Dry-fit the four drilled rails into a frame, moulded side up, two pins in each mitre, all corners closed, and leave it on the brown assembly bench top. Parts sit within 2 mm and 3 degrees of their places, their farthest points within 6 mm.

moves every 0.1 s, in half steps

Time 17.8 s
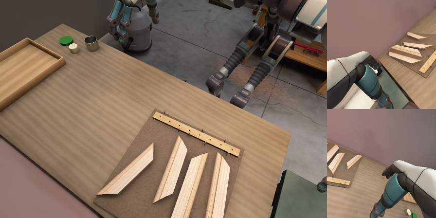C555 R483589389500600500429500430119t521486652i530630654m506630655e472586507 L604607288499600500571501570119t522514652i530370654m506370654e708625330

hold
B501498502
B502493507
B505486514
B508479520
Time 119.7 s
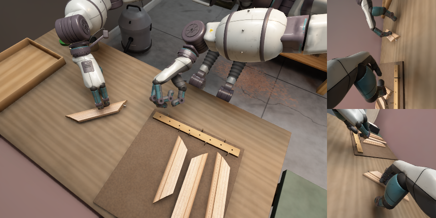C555 R445652369503600496534495406052t521522653i530594654m506594654e435623504 L509638349514570430594512531004t524459633i527425635m509446592e622560347

L494522494
Rm499510502 L494538494
Ri501511502 L493556492e485524494
L492562490e484522495
L493558492
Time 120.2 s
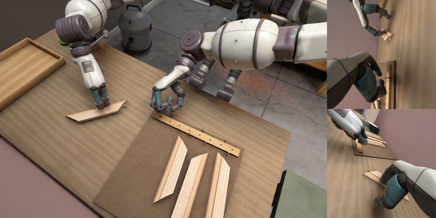C555 R445652369503600496534495406052t521522653i530594654m506595655e435623504 L509647349514570430594512531004t524459633i527425635m509446592e619564346

Ri501512502 L494546494
L494532494
L494522494
hold
Rm499507501
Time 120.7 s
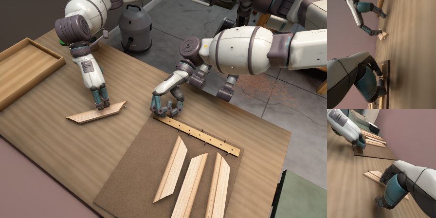C555 R445652369504600496535495406055t521522653i530596655m506598655e435623503 L509653349514570430594512531004t524459633i527425635m509446592e618568345

hold
Ri501509501m499505501
Rm499504501
Ri501508501m499503501
hold
Ri501508501m499502500
Ri501508501m500502500
Rm500502500
Ri501507501m500502500 L493510492
Rm500501500 L492512490
Ri501507502 L492512489
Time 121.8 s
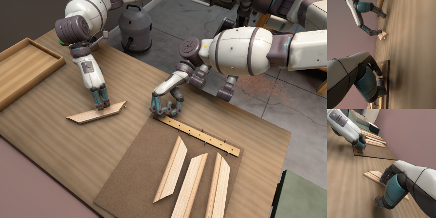C555 R445652369504600496534495406054t521522653i530595654m505596654e435623503 L508654349514570430594512531004t524459633i527425635m509446592e618569345

R501560497m500501501 L492510490
Rm500501501 L493510492
Rm500501501 Li500499501
Ri501507502m500501501
Rm500500501 Lt500498500i500500501
L497510495t500495500i500504501
L498508496
Rm501501500 L498510496t500496500i501505500
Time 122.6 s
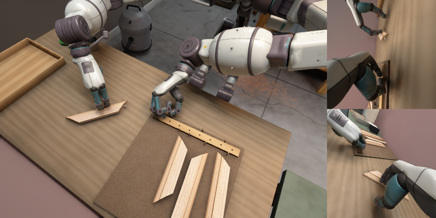C555 R445652369504600496534495406052t521521653i530594655m505595655e435623503 L508654348514570430594512531000t524455633i527427636m509446592e618569345

Lt500497500i501506499
Rm501501499 Lt500497500i501506500
Lt500497500
Lt500496500i501505500
Rm499499500 L497512495t500501500i500502499
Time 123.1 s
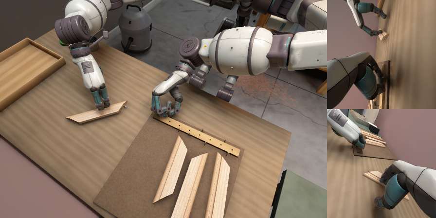C555 R445652369504600496534495406053t521521653i530594655m507595654e435623503 L508653349514570430594513531000t524451634i527431637m509446592e618569345

L497508495t500499498i501504497m500500499
L497504495t500496497i501506496m500500496
L496494493t501493496i501507496e502488504
L494484494t501496499i501504499m500500496e505482504
L494474494t500498499i500502499m500500496e507480505
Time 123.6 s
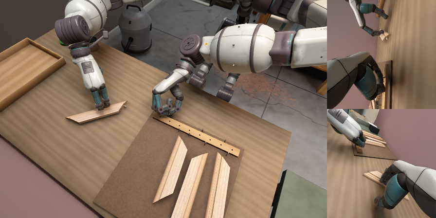C555 R445652368504600496534495406052t521521653i530594655m506594654e435623503 L508650349514570430594512531000t524451633i528434635m509446588e618567346

L494472494m500500496e509480504
Ri500508502 L494474494m500500496e509480504
L494480494i501503499m500500496e507480505
L494492494
L494502494m500499498
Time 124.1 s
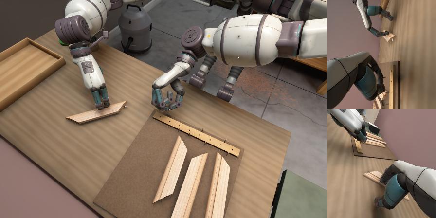C555 R445652369504600496534495406052t521521653i529594655m506594654e435623503 L508644349514570430594512531000t524452633i528434635m509446582e620562347

hold
hold
Ri501509501
hold
hold
Ri502508502
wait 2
L494490494t501496499i500503498
